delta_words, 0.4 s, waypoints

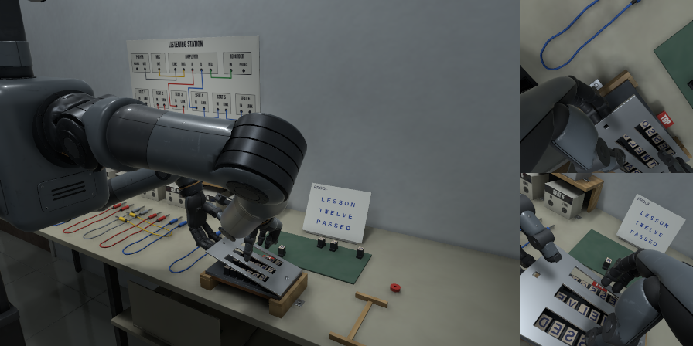R -16 485 853, -21 97 11, 51 1 86, 63, tips 16 7 124, 27 86 125, 6 88 125, -13 40 66. L -106 474 911, 75 50 -44, 42 -87 -26, 46, tips 17 -16 124, 26 -79 125, 6 -78 125, -15 -79 121. Base. Camera 607, 0 31 95, 100 1 0

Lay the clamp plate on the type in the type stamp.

R right 2 up 6 near 1 tipaway 0 close 1t500500500i500500500m500499500r500500500 L right 0 close 1t500500500i500501500m500500500r500501500 B500500500
